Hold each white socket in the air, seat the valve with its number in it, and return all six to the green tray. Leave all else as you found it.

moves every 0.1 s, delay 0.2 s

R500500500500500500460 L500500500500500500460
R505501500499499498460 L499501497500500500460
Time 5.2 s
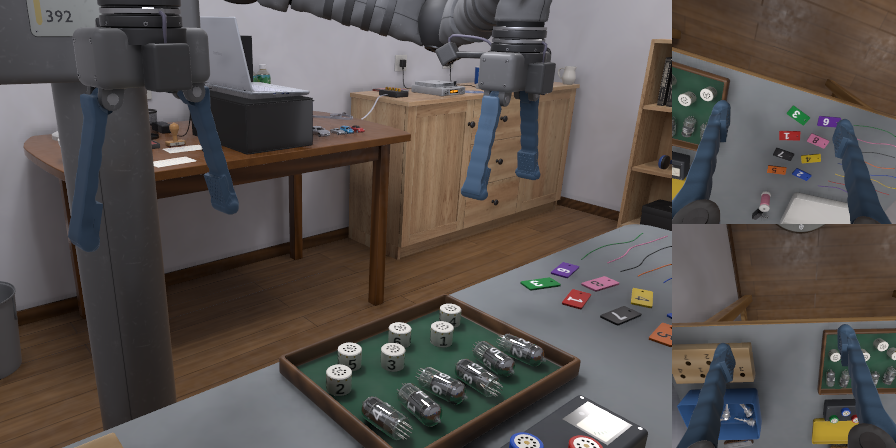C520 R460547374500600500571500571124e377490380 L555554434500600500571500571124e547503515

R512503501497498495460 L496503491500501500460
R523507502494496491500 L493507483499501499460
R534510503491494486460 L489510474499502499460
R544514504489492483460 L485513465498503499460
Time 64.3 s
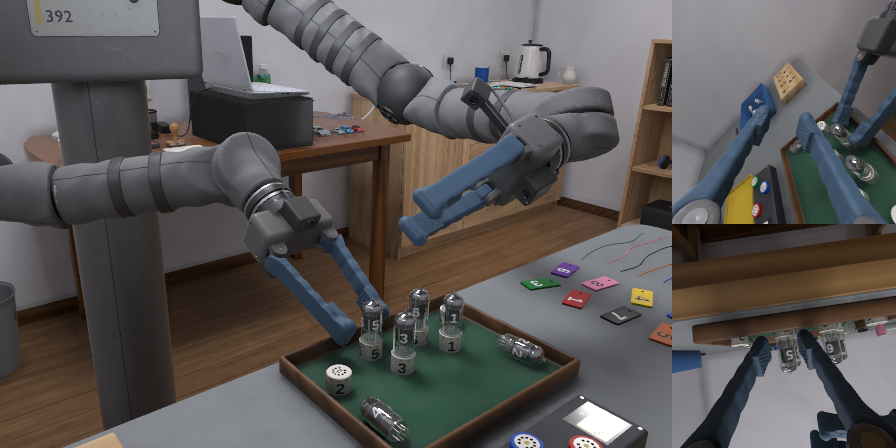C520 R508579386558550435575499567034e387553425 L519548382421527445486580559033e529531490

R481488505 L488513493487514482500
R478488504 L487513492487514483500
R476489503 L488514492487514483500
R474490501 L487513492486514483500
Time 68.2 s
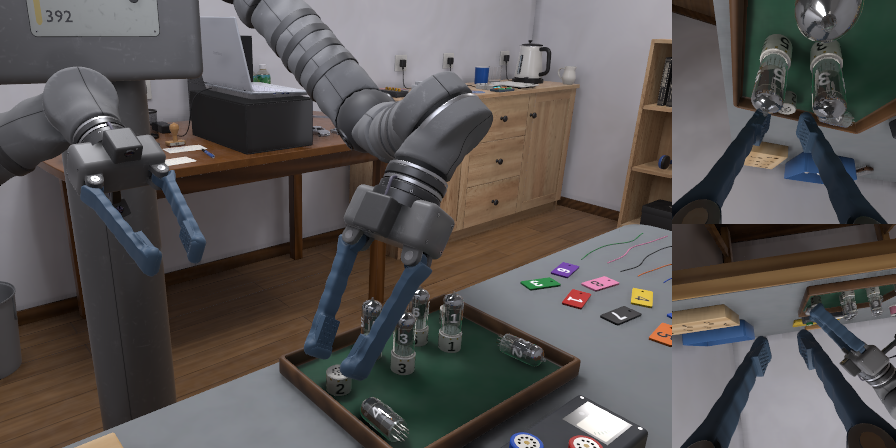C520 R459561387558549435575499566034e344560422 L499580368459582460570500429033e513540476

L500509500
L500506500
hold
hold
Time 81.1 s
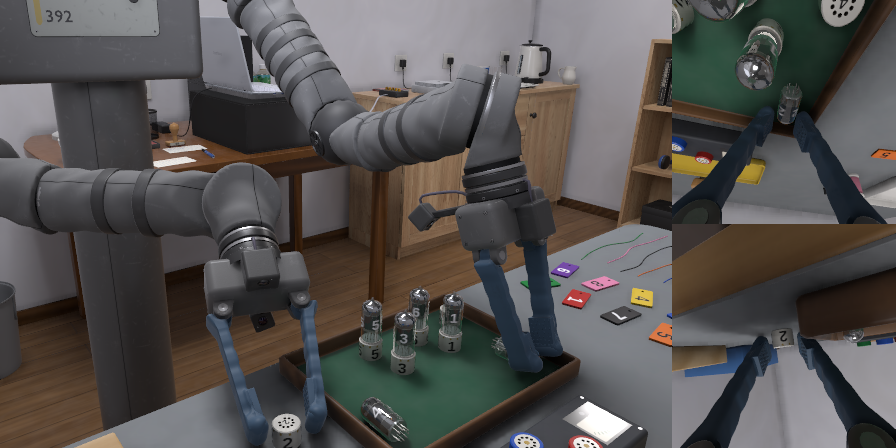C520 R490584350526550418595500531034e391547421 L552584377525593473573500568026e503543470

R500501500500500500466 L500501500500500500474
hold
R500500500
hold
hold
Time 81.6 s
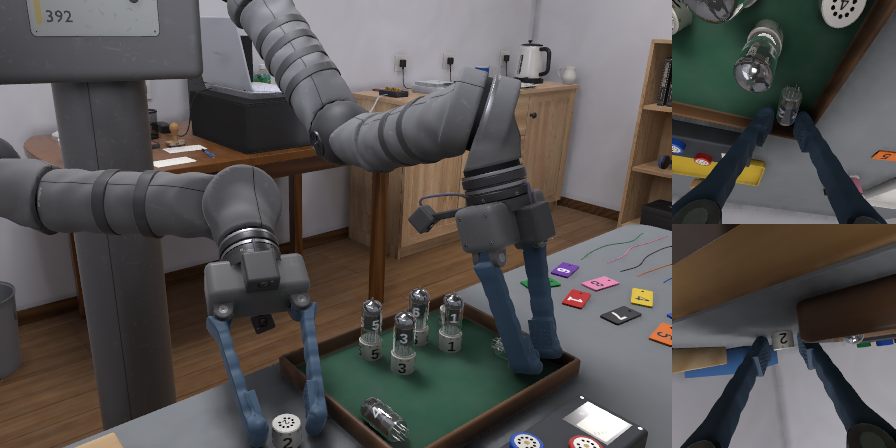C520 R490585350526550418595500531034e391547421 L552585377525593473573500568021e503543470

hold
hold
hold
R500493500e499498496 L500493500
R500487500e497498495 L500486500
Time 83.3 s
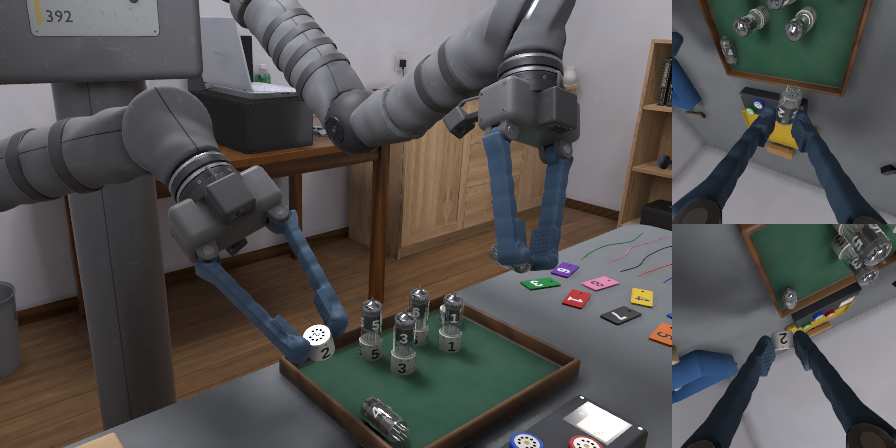C520 R498566358563558448576467556023e377545409 L544554374490584447588532535020e509539470

R526466527514483487500 L477447493487518512500
R527465528514482487500 L476448494487518512500
R527465528514482487500 L476452495487518512500
R527464528514482488500 L476454495487518513500
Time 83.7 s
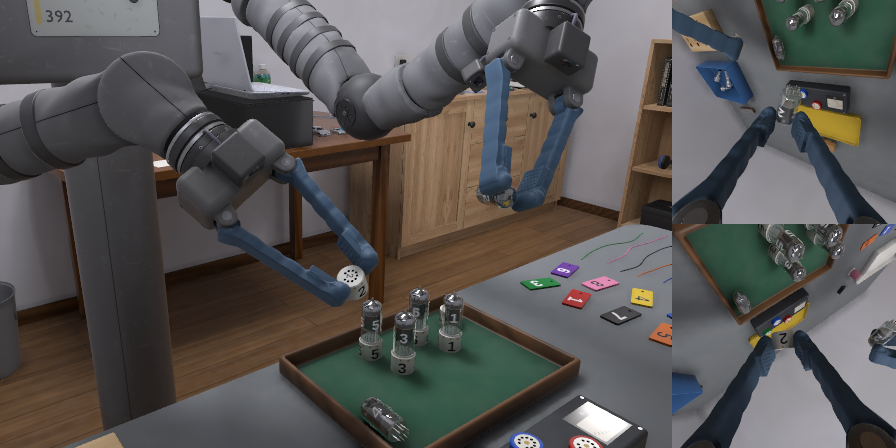C520 R506555366578555469560449562023e376540403 L537537372468574441587547512020e512533466

R527464529514482488500 L477460496487518513500
R527464529514482488500 L478465497487518513500e504483490
R525464528514483487500 L479471498487518512500e501486490
R524465527514483488500 L480478499487518512500
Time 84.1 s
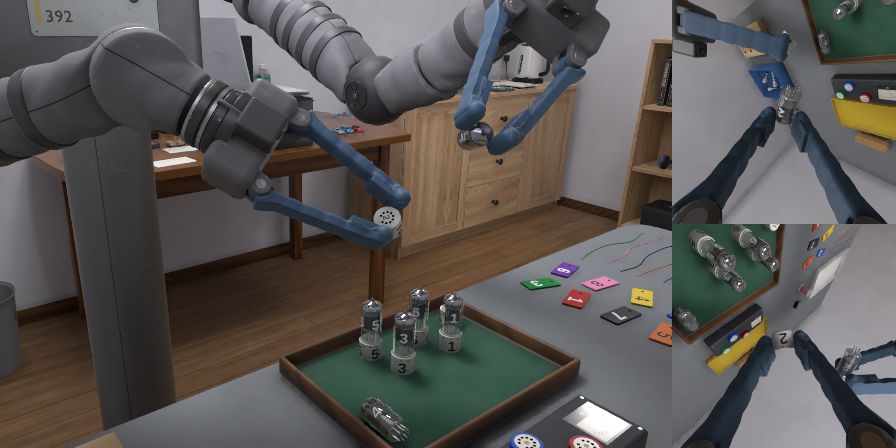C520 R514544375588547494540433563023e378535399 L530523371447560439580559488020e515527464

R522467524513485489500 L482486501487517512500
R519471521511486490500 L485494502488516511500
R515477517509489491500 L487500503490513510500
R511482513507491493500 L490505503493510507500
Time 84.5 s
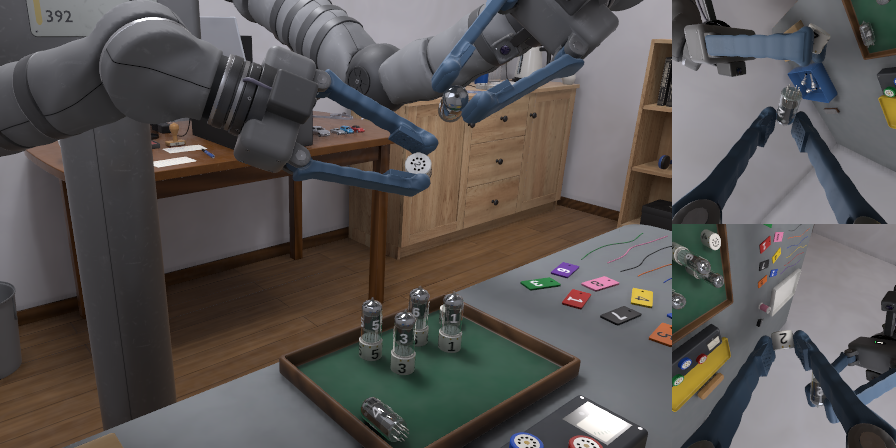C520 R522534384592535516520421557023e383530398 L524516370429543444567565465020e516522461

R506489508505494496500
L497503501
R501498501501499499500
hold
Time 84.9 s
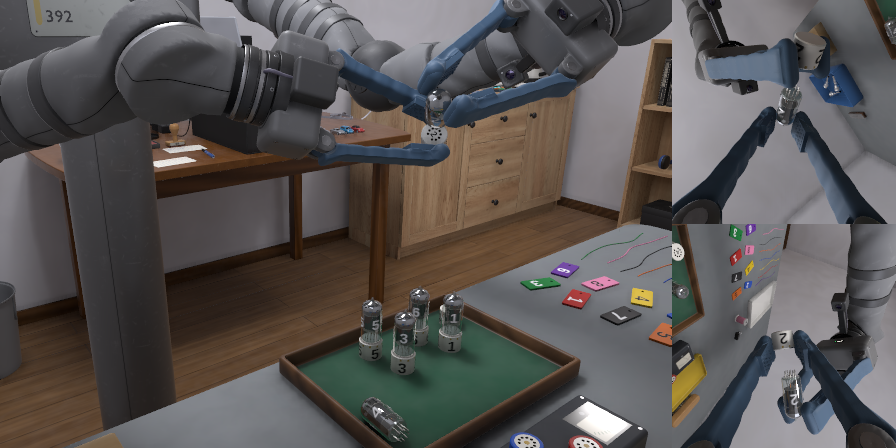C520 R525528388592527527509415552023e389529400 L521517371421533449558567453020e516521460

hold
hold
L501502503
L502504506500500501500
L502505509
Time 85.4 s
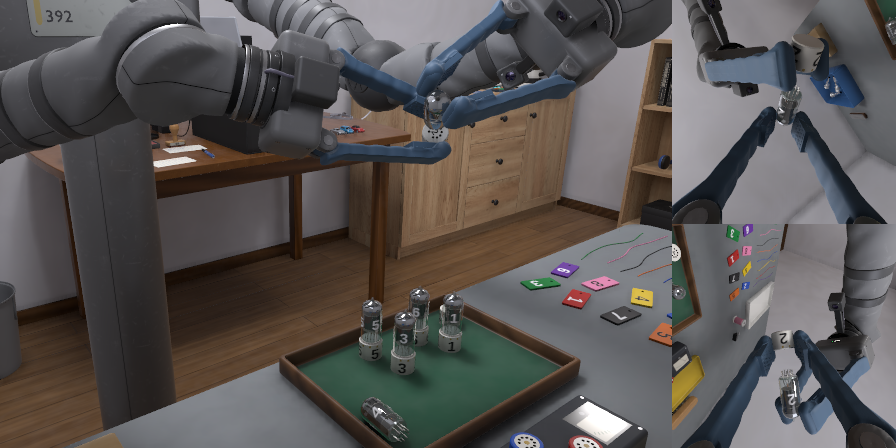C520 R525528388593526528508415552023e389529401 L520517371420533449558567453020e516521460

L502506510
L501506509
L501505508
L501504506
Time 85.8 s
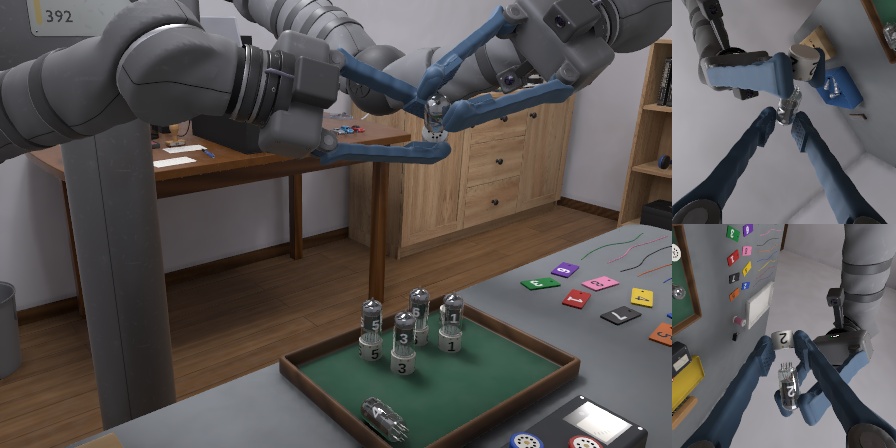C520 R525528388593526528508415552023e389529401 L521519373420533449558567453020e516523462

L501503504
L501502503
L501502503
L501503504
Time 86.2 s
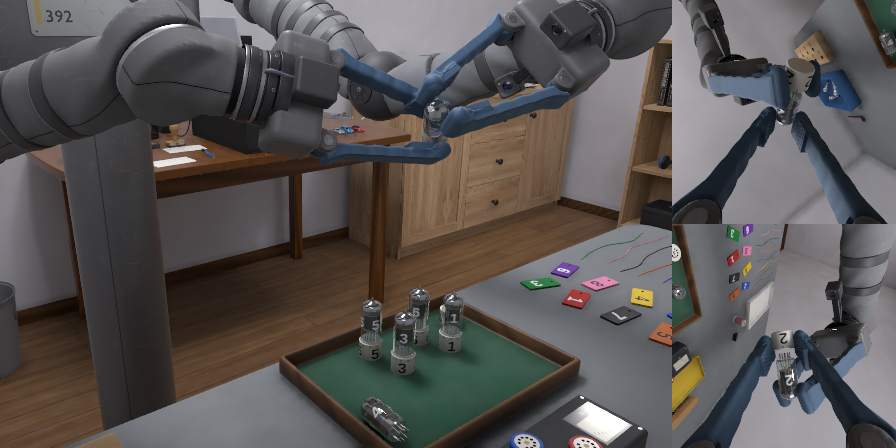C520 R525528388593526528508415552023e389529401 L521520376420533449557567453020e516525464

L502504505
L502505505
L503505506
L502505505
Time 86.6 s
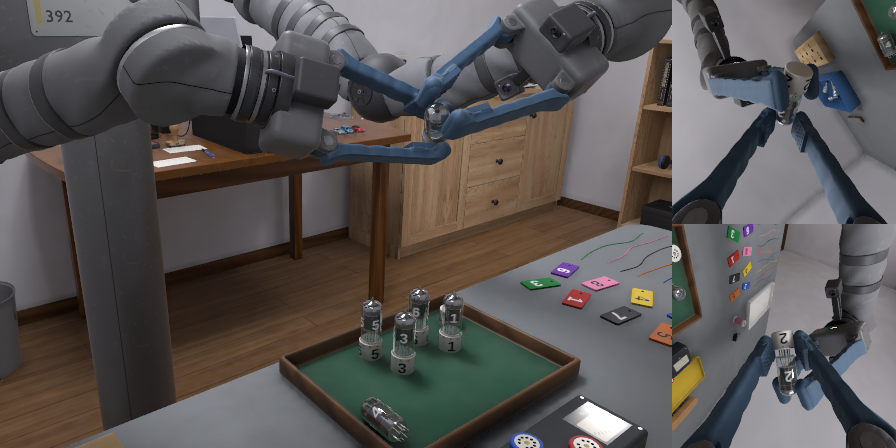C520 R525528388592526528509415552023e390529401 L521521376420533449557567453020e516526465

hold
hold
hold
L503506505501500500500
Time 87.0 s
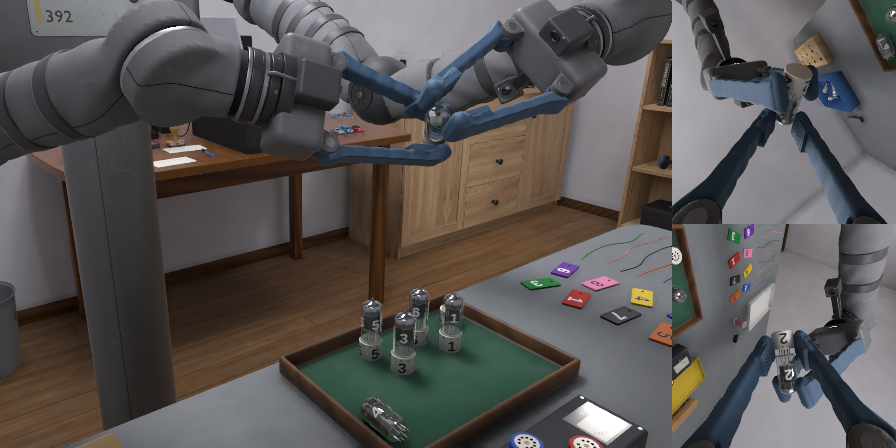C520 R526529389592527528509415552023e390529401 L522521377420532449557567453020e517527466

L504508508
L505510510
L505511511501500499500
L504511510502500499500
L504511509
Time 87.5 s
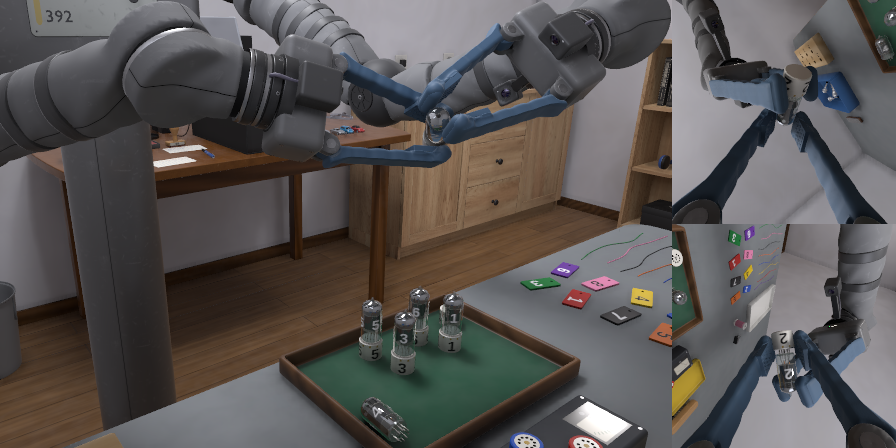C520 R526529390592527528509415552023e390529401 L522522378420531448557567453020e517528467

hold
L503507506
L501503502
L500500498501501498500e505495501
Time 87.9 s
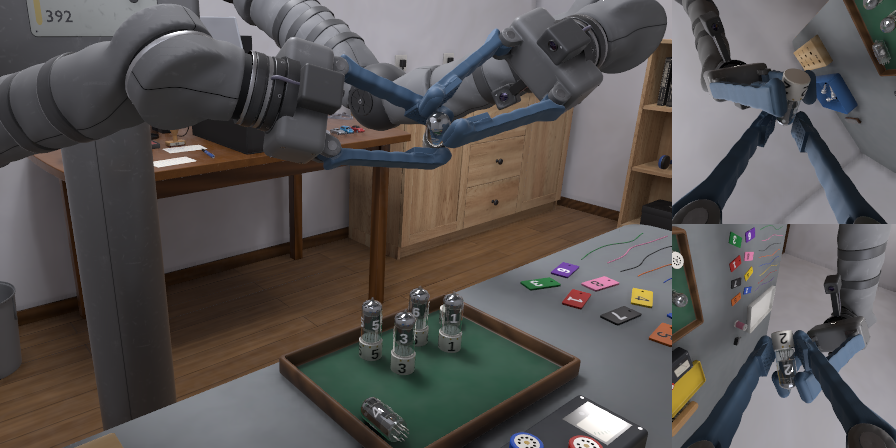C520 R526530390592527529509415552023e390529401 L523523380421531448557568453020e517529468

L498496494501502499500
L497494493500502499500
L497494493
L497495495
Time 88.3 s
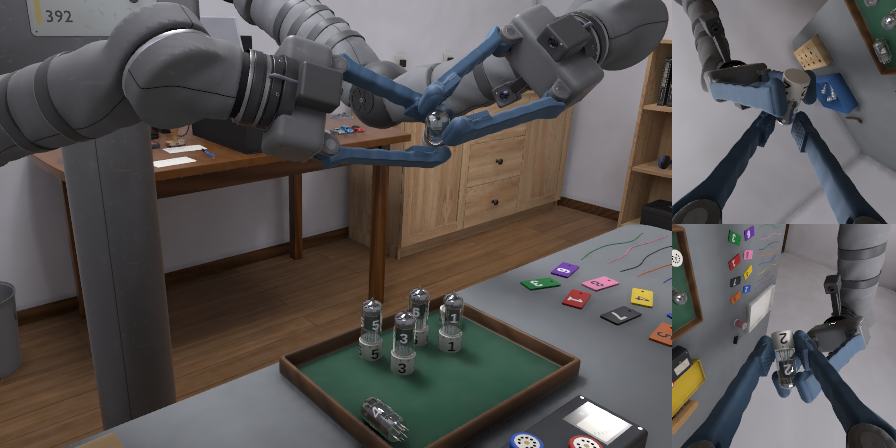C520 R526529389592527528509415552023e390529401 L522523379420532449557567453020e517528468

L498496496
hold
hold
hold
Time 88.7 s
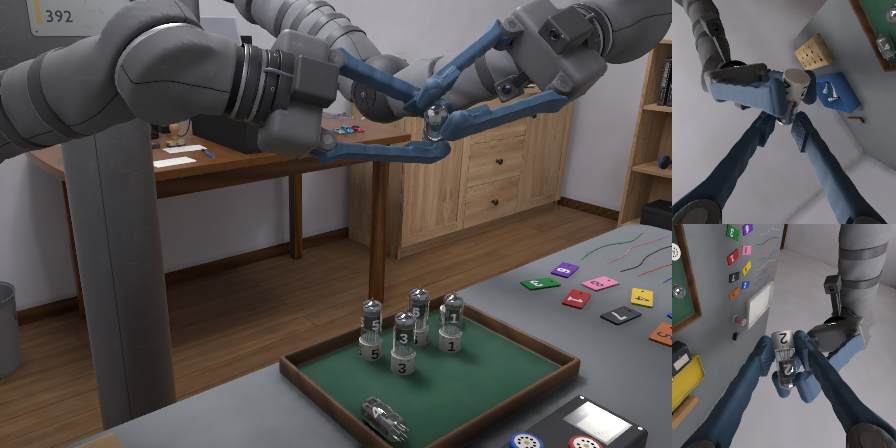C520 R525527387593526527509415552023e389529400 L521521377420533450557567452020e518526467

L500500500
L501501501500500500510
hold
L501501501
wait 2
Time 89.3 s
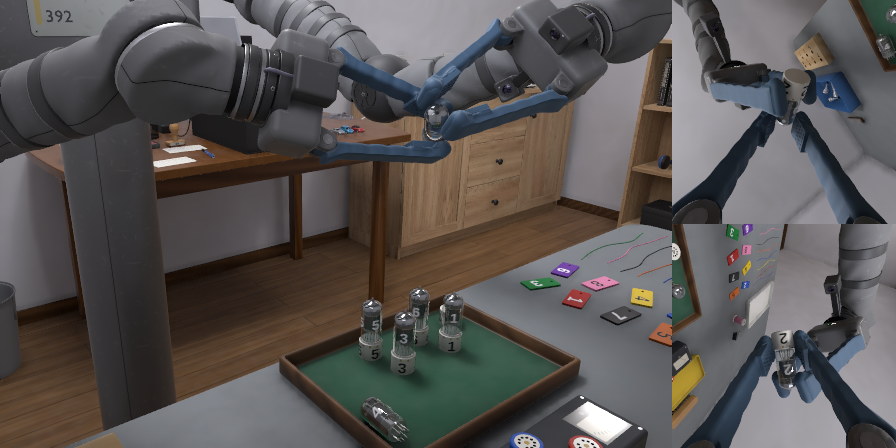C520 R525528388593526527508415552023e389529401 L522521377420533450557567452020e518526467

hold
R499500500
R495503498 L504497501
R490507497499501501500 L509494503
R487510495495504503500 L513490504502499502500
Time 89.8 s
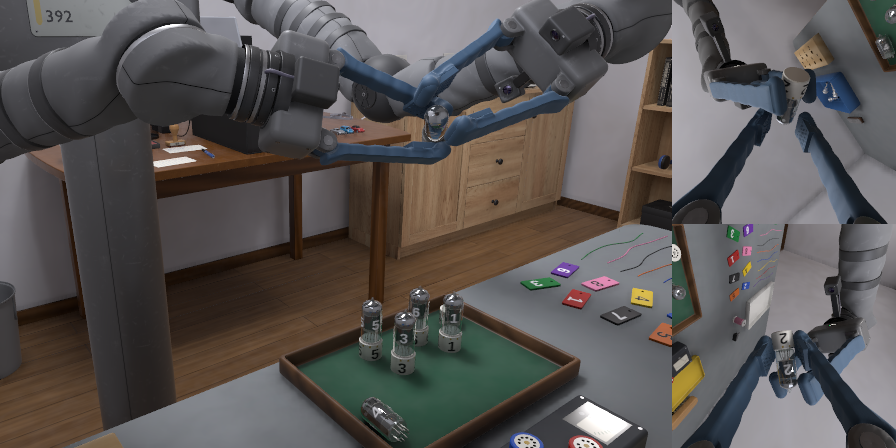C520 R525528388593526528508415552023e389529401 L522521378420533450557567452030e518526467

R485512494490507506500 L515490505505498503500
R484514494486510508500 L514492504509495506500
R483518493483512510500 L512495504513493508500
R482522492482513511500 L509499505516492510500
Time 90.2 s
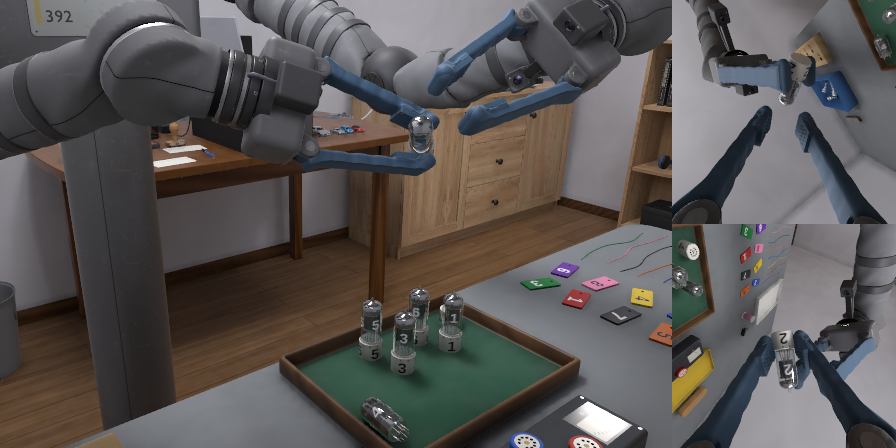C520 R521531386593531521514419557023e385530399 L526519379420533450556569455030e521523467

R481526491482513511500 L508501506517492511500
R480530491482513511500 L507505506517492512500e505503509
R480533490482513510500 L506507507517491512500
R480535490482513510500 L505509507517491512500
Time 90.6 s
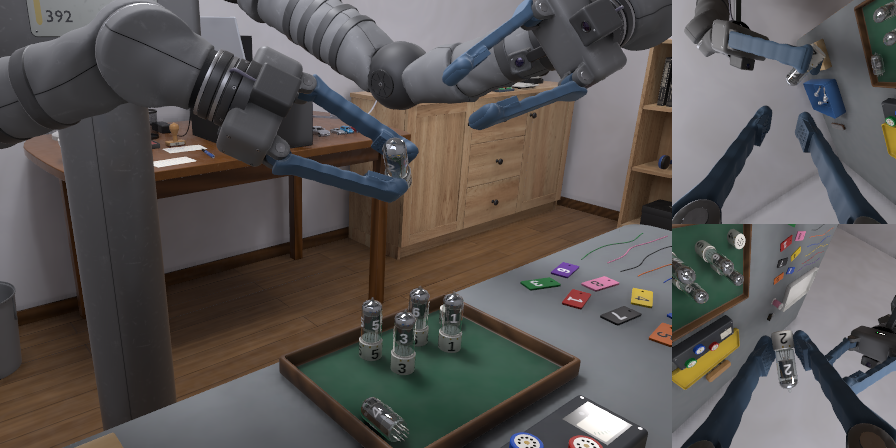C520 R516538384590544502531434568023e378531397 L529518380421533448552581472030e524522470

R480536490482514510500 L504511508517491511500
R481537491482514511500 L503513509517492511500
R482538491481514511500 L503515509518492512500
R484537491481514511500 L503516509518492512500
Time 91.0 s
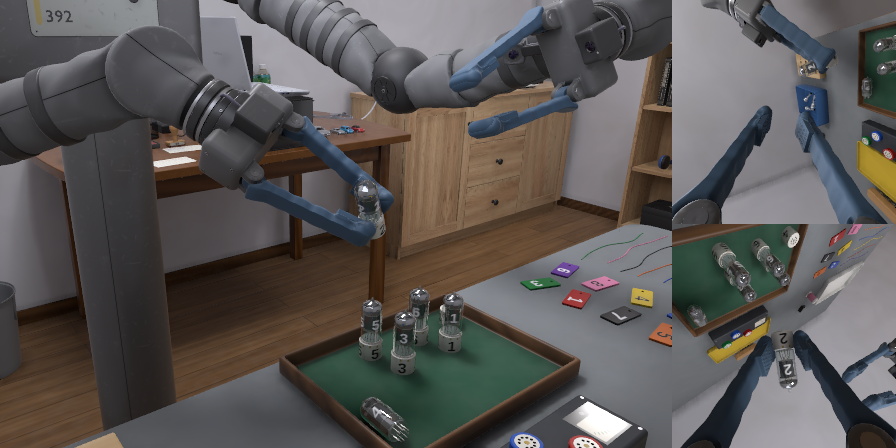C520 R509549381583552480548452574023e375537400 L530521383422532447542590493030e525524474

R485538492481514511500 L502517509518492512500
R486536493482514511500 L502518510517491511500e501512515
R488535494482514511500 L501519510517491511500
R491530495483513510500 L502519510517491511500
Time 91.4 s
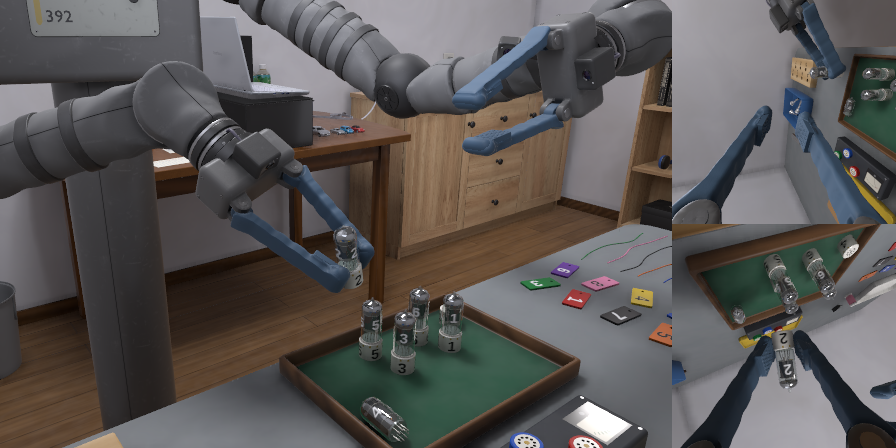C520 R504561378572555457563474573023e375544407 L531526385422533446530594515030e526526479

R493527496484512509500 L502519510518492512500
R495526498487509507500 L501518510518492512500
R497527499491506505500 L501518510517492512500
R498528500e503504508 L502517510517491511500
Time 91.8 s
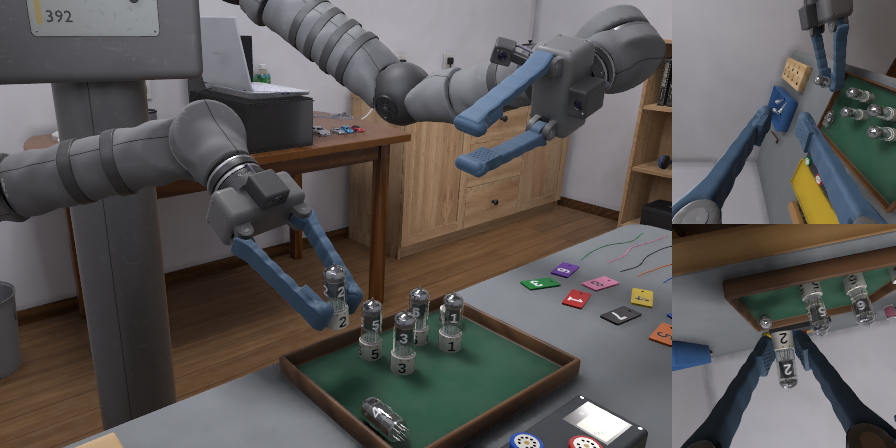C520 R501571376559552438574494566023e379549415 L531532389424534445515592535030e527530484

R500527500498501501510e501502504 L502516509517492511500
R500524500e499501502 L502514508515493510500
R500519500e499501502 L502511506513494508500
L502507504508496505500
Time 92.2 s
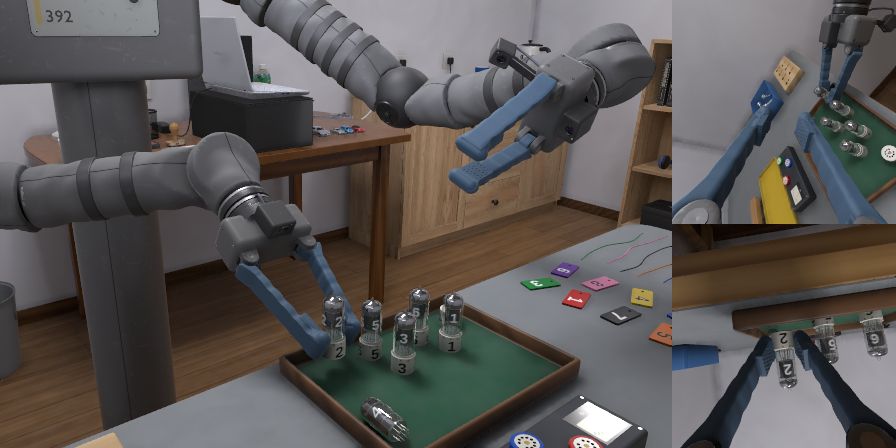C520 R501580376555550433577500564023e381551419 L532538392424535444500585553030e528532489

hold
L500501501
hold
hold
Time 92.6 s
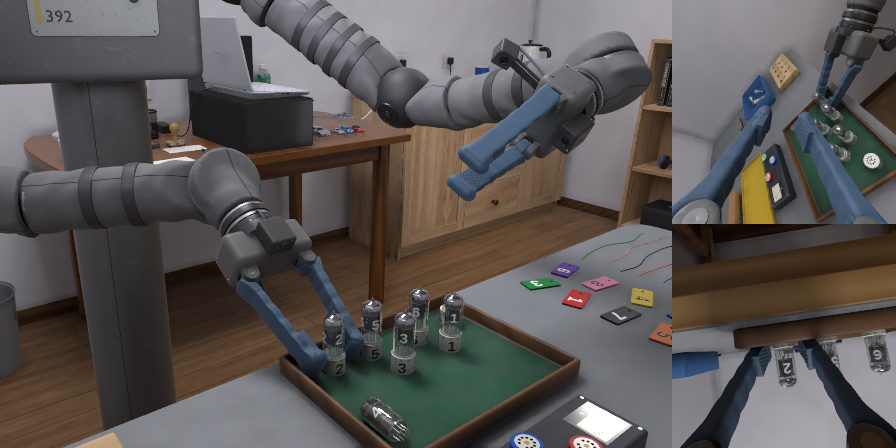C520 R501583376555550433577500564034e381551419 L532540393425535444493580560030e528533492

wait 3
R496495504 L500507502505498503503
R493489509500500500491 L500515503509495506503
R487480516 L500524506514493510503
R483473522 L501529508517491512500e497509510
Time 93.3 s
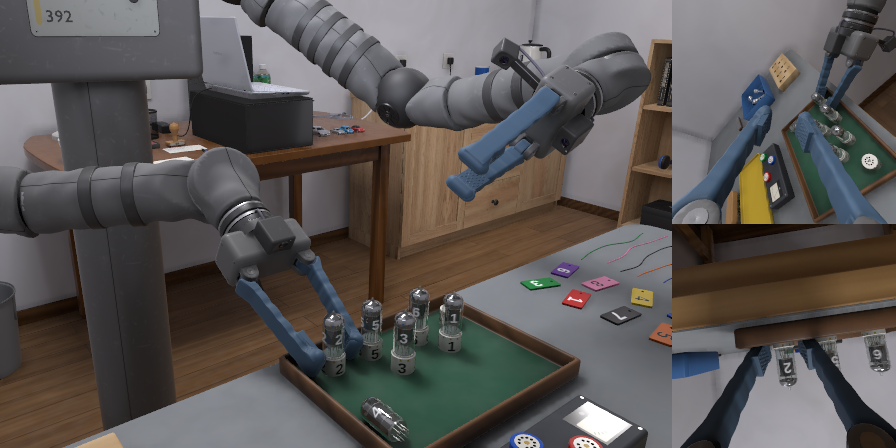C520 R500583377555550433577500564034e381551419 L532541393425535444491578562030e528533492

R479464524501501501500 L501533509519491513500
R479460519502502503500e496506508 L501535510520490513500
R490465495504503507500e512495499 L501536510520490513500
R504474467505504510500e527481487 L501536510521490513500
